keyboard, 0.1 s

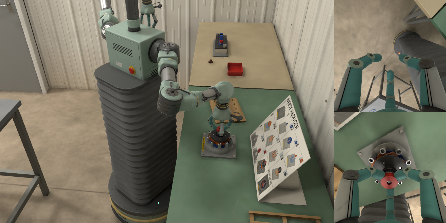R 221 1005 1208, 0 100 0, -90 0 -43, 29, tips 0 -22 131, 16 9 132, -23 13 132. L -145 769 1980, 0 100 0, 87 0 -50, 45, tips 0 31 147, 27 -15 147, -27 -15 147. Base. Camera 1965, -2 59 81, 100 4 0

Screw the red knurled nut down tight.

R> s1 x15 L> x1
